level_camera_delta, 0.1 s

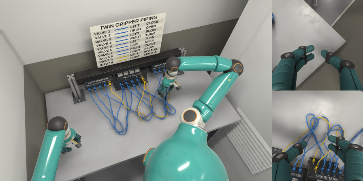R 197 916 641, 1 100 0, -78 1 -63, 51, tips 0 -35 146, 12 33 147, -12 33 147. L -290 926 317, -1 100 0, -55 0 -83, 15, tips 0 17 146, 12 -16 146, -12 -15 147. Base. Camera 1128, 2 82 58, 100 -2 0

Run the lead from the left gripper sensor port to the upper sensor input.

R506500492499499500518t500491500i500510500m500510500 L500500500t500501500i500499500m500500500
